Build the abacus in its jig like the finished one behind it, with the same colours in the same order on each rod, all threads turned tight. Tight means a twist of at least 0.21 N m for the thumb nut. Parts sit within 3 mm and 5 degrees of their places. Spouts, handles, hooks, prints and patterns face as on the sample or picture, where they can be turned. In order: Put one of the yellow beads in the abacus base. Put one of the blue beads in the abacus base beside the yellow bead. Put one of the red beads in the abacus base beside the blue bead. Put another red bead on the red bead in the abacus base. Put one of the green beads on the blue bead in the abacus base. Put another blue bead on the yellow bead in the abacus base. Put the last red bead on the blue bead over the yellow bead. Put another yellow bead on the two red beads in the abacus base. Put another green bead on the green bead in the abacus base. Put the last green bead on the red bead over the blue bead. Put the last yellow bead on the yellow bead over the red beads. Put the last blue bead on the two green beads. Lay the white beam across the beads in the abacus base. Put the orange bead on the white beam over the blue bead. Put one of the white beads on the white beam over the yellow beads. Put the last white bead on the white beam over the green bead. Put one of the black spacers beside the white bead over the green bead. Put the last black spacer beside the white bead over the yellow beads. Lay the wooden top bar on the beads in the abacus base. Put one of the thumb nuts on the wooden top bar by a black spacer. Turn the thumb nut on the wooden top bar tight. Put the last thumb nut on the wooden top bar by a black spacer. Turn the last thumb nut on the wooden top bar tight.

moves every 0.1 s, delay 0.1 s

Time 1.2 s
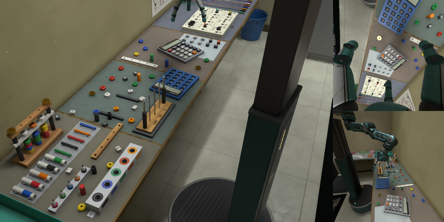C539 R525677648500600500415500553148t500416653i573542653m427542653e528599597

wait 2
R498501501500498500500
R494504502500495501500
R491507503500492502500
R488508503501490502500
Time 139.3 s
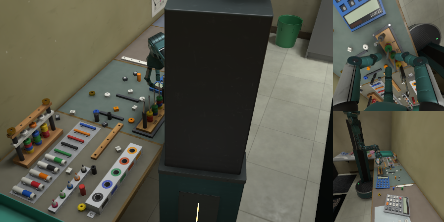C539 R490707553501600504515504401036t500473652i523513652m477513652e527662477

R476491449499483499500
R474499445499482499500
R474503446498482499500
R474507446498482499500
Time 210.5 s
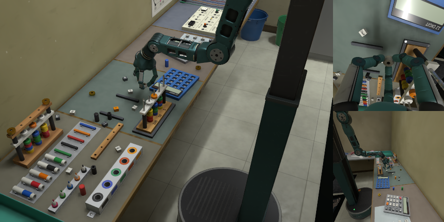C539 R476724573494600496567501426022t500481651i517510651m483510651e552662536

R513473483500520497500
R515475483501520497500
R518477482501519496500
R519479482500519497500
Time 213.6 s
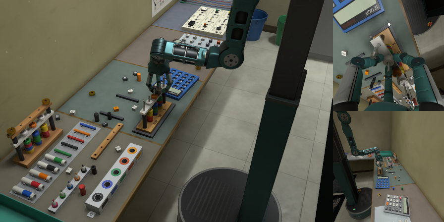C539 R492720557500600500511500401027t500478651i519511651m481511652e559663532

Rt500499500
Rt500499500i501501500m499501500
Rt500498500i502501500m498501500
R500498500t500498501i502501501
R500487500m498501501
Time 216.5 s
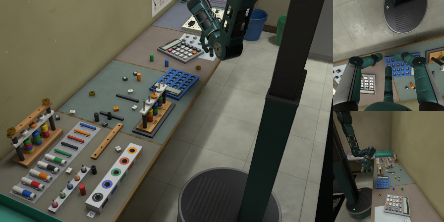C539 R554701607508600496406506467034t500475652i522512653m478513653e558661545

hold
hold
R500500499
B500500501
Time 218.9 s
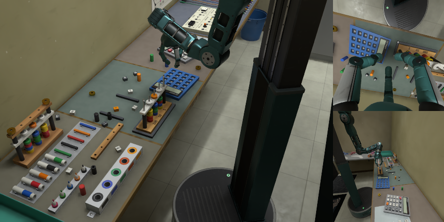C539 R502701577508600502437507422034t500475652i522512653m478513653e535661526

B561504572
R498500498 B564505577
B565505577
B562505574
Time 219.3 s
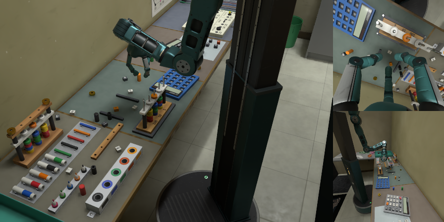C539 R466701554509600504455507411034t500475652i522512653m478513653e510661511

B558504568
B550503559
B541502547
B529502534
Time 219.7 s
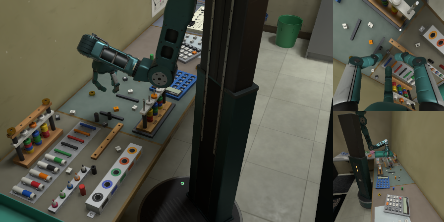C539 R440701527508600506472508404034t500475652i522512653m478513653e493661494

B516501518
R504499503
hold
hold
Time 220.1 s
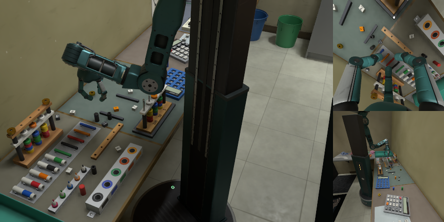C539 R435701519508600506477508403034t500475652i522512653m478513653e490661491

R500500501
R498500499
hold
hold
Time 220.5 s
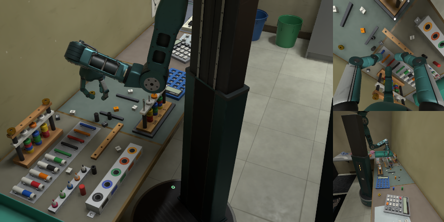C539 R435701520507600506477507403034t500475652i522512653m478513653e490661491

hold
hold
hold
hold
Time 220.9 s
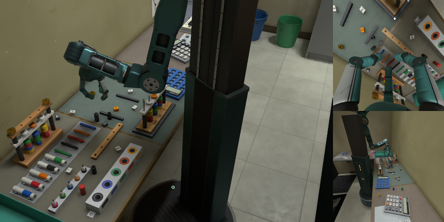C539 R435701520507600506477507403034t500475652i522512653m478513653e490661491

hold
hold
R501506506500504500500
R501513513500508500500
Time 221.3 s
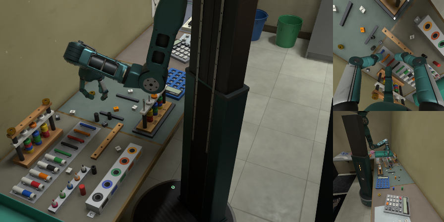C539 R435701520507600506477507403034t500475652i522512653m478513653e490661491

R501520519501512501500
R501524522501515501500
R501526523501517501500
R501525523502517501500
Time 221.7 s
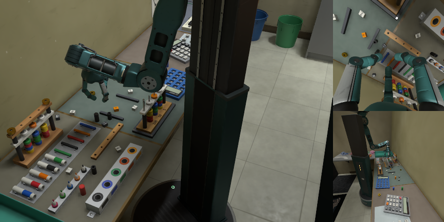C539 R435710528508600505459508409034t500475652i522512653m478513653e487661494

R502526523502518501500
R501526522501518501500
R502529522501517501500
R501532521502516501500
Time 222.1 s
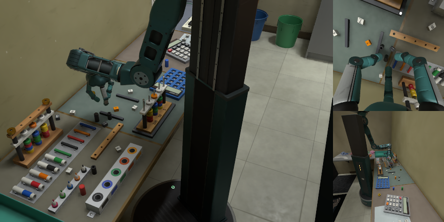C539 R436721537508600505438508422034t500475652i522512653m478513653e481659498

R501531515501512501500
R501526509501507501500
R501515503
R500505501500501500500
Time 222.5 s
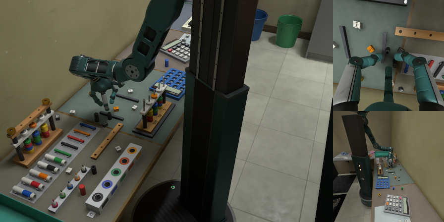C539 R436733543507600505427509433034t500475652i522512653m478513653e476656502

R500500500
hold
hold
hold
R501510500501500500500t500501499i498499499m502499499
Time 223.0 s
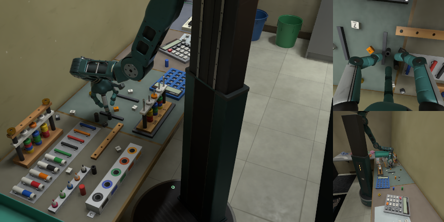C539 R436733543507600505426509433034t500475652i522512653m478513653e476656502

R502520501t500506498i492496497m508495497
R502525501t500501500i498499499m502499499
R501523502t500505498i493496497m507496497
R501521501t500499501i502501501m498501501
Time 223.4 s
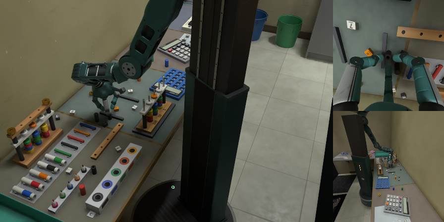C539 R437741543508600505426509433025t500478651i517510651m482510651e472654504

R501517501t500502499i497498499m503498499
R501510500t500506498i493496497m508496497
Rt500499501i503501502m498501502
R500500500
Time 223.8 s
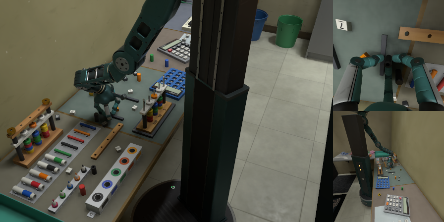C539 R437747544507600505426509433016t500482650i513508649m487508649e469652506

Ri507504503m493504503
Rt500501501i500500501m500500501
Rt500504500i496498500m504498500
Rt500505500
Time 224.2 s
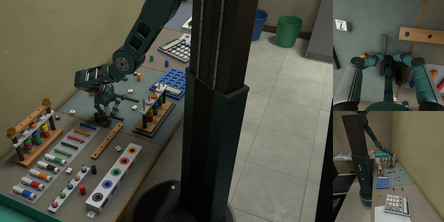C539 R437747544507600506426509433026t500479652i518511652m482511653e469652506

Rt500505500i496497500m505497500
Rt500505500i496498500m504498500
Rt500501499i498499499m502499499
Rt500506497i492495496m508495496
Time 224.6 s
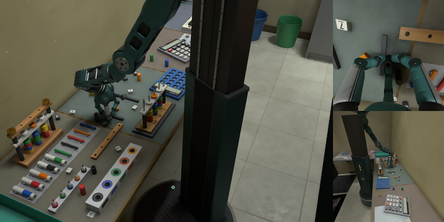C539 R437746544507600506426509433016t500484653i514508653m486508653e469652506

Rt500511494i486492491m514492491
Rt500513494i483490490m517490490
hold
Rm515491491
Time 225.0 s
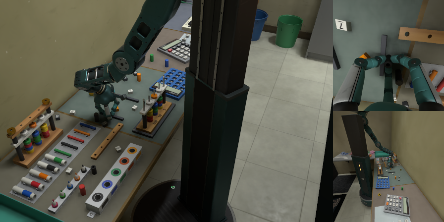C539 R437747544507600506426509433012t500485652i512507651m488507651e469652506

Ri485491491
hold
R499498500
R498487500
R499473500
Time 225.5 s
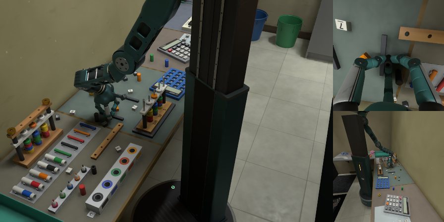C539 R437746544507600505426509433012t500485652i512507651m488507651e470653505

R508461502
R518455505
R532457511500499500500
R542462516
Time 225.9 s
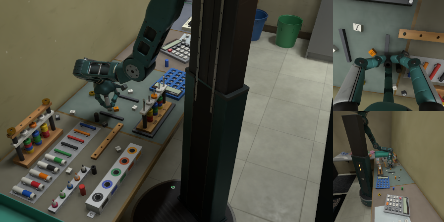C539 R441730545507600506426509433012t500485652i512507651m488507651e483659501

R548467519499498500500
R549470519499498501500
R550471520499498501500
R550471519499499501500
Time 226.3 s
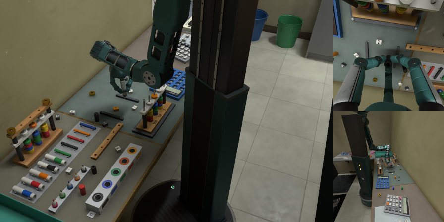C539 R460717553505600504428507431012t500485652i512507651m488507651e497662496

R550471520499499501500
R549472520
R550474520499498500500
R549476520
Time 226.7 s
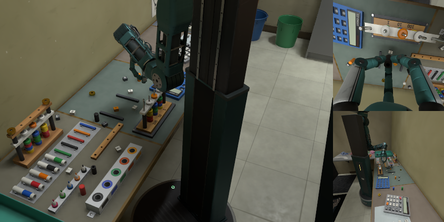C539 R480705561503600503429504430012t500485652i512507651m488507651e503663494

R542487516500499500500
R532499512
R518505507500499499500
hold
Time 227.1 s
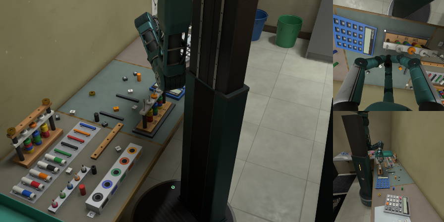C539 R496701567502600502430503428012t500485652i512507651m488507651e504663494

Rt500513494i486490491m514490491
Ri486490491m514490491
R500500500i486490491m514490491
Ri486490491m514490491
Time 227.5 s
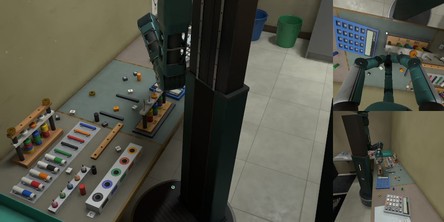C539 R497701568503600502431504428012t500485652i512507651m488507651e504663494

Ri486490491m514490491
Ri486490491m514490491
Ri486490491m514490491
Ri486490491m514490491
Ri486490491m514490491
R500502499501500500500i486490491m514490491
R500504499501500499500i486490491m514490491
R499506499501500499500i486490491m514490491
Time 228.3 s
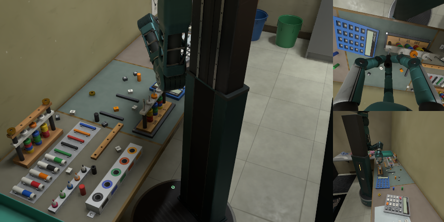C539 R497702567504600503431505428012t500485652i512507651m488507651e504663493

R499506499501500499500i486490491m514490491
R499506499t500513493i486490491m514490491
R500506500i486490491m514490491
R500506500i486490491m514490491
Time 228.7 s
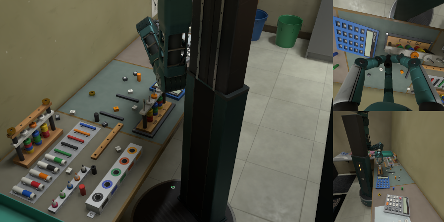C539 R496704567505600504431506428012t500485652i512507651m488507651e505663492

R500506500i486489491m514490491
R500506500i486489491m514490491
R500506500i486489491m514490491
R500505500i486489491m514490491
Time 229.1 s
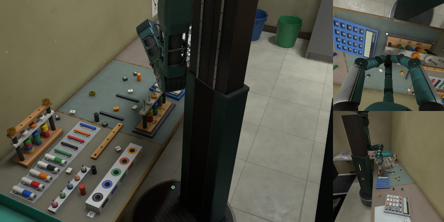C539 R496707567505600504431506428012t500485651i512507651m488507651e505663492

Ri486489491m514490491
Ri486489491m514490491
Ri486489491m514490491
Ri486489491m514490491
R501502500i486489491m514490491
R501509500i486489491m514490491
